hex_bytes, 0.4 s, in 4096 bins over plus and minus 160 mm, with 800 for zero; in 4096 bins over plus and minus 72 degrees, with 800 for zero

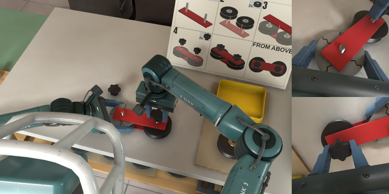R 5 851 569, -1 100 1, -93 -1 37, 38. L -101 902 600, 78 57 27, 32 1 -95, 89. Camera 922, -3 80 60, 100 3 0

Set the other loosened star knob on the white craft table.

7CE7E674B8007FE864B3F80080180080080080043B
